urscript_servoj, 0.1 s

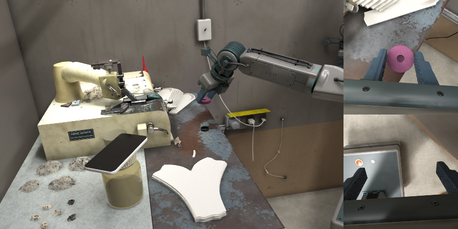R joints -10 0 124 0 -114 0, 359 -239 741, 0 0 -100, 0 -100 0, 110. L joints 17 39 83 52 -67 -22, 663 497 826, 59 -18 -79, -29 -96 0, 42. Torso joints 730. Camera 117 1360 1212, 58 -71 -40, -79 -60 -8
servoj([-0.1705, -0.0008, 2.1571, -0.0016, -1.9866, -0.0008]) # right
rq_move(0) # right
servoj([0.3046, 0.6742, 1.4567, 0.9004, -1.1625, -0.3891]) # left
rq_move(157) # left
set_torso([0.730])

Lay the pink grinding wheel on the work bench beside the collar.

servoj([-0.1706, 0.0005, 2.1569, -0.0002, -1.9864, 0.0000]) # right
servoj([0.3140, 0.6767, 1.3287, 0.9296, -1.0861, -0.4660]) # left
rq_move(170) # left
